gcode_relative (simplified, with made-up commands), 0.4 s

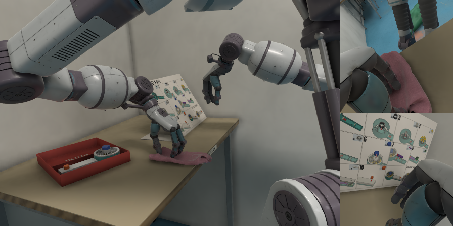R 613 -36 160, 1 0 -100, 99 17 1, 32, tips 22 32 153, 30 84 155, 6 84 154. L 442 224 23, 4 3 -100, 64 77 5, 39, tips 22 -28 153, 30 -87 154, 6 -87 154. Base. Camera -432 378 358, 96 -20 -21, -22 -97 -8

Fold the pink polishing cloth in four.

T2 G91 G1 X4.0 Y4.3 Z-0.7 A-0.5 B0.5 C0.0 S49.8
T2 M100 (thumb) 0.1 1.0 0.1
T2 M100 (index) 0.0 -4.0 0.0
T2 M100 (middle) 0.0 -3.7 0.0
